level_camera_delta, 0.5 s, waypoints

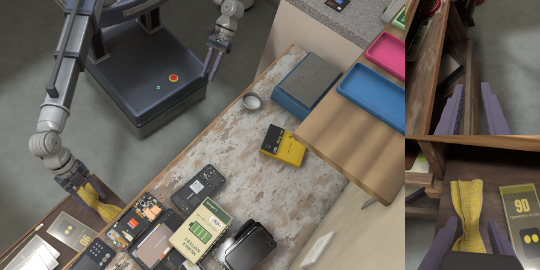R -247 1040 314, 41 84 -36, -66 0 -75, 43. L 92 1007 770, -30 70 -64, -79 20 58, 24. Camera 1740, 7 88 47, 100 -7 0

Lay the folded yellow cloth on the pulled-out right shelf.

R500500500500500500457 L500500500500500500500
